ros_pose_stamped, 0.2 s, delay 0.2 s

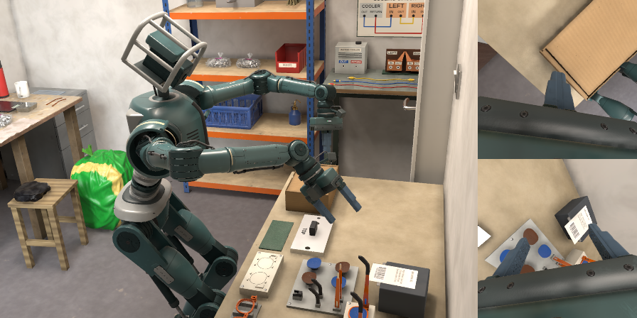R 605 -380 185, 62 -21 -76, 63 -44 64, 94. L 568 163 129, 2 -34 -94, -91 -41 13, 0. Base. Camera 542 -1665 940, -15 90 -42, 99 14 -6
right_pose: {position: {x: 0.6051, y: -0.3797, z: 0.1846}, orientation: {x: 0.816, y: 0.460, z: 0.235, w: 0.259}}
right_gripper: {position: 0.0942}
left_pose: {position: {x: 0.5675, y: 0.1626, z: 0.1290}, orientation: {x: 0.832, y: -0.527, z: 0.103, w: 0.140}}
left_gripper: {position: 0.0000}
base: {forward: 0.0000, left: 0.0000, turn_left: 0.000}

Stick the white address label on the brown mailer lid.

right_pose: {position: {x: 0.6405, y: -0.4648, z: 0.1608}, orientation: {x: 0.747, y: 0.545, z: 0.238, w: 0.296}}
left_pose: {position: {x: 0.5678, y: 0.1624, z: 0.1287}, orientation: {x: 0.832, y: -0.526, z: 0.103, w: 0.140}}
left_gripper: {position: 0.0040}
base: {forward: 0.0001, left: 0.0000, turn_left: 0.000}
